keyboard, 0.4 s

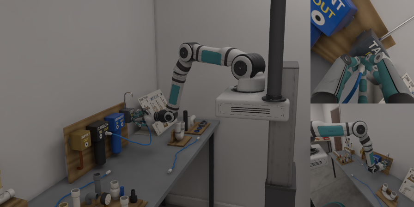R -146 515 1886, -88 17 44, 46 8 89, 9, tips 0 -13 146, 11 -4 141, 8 9 146, -6 11 145, -12 -5 146. Base. Camera 711, -1 22 98, 100 4 0

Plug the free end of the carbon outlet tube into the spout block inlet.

> a18 r2 w7 z8 thumb 0 2 -2 index -3 0 -3 middle -2 -2 -4 ring 2 -3 -4 little 4 1 -4 B -1 0 -0.1
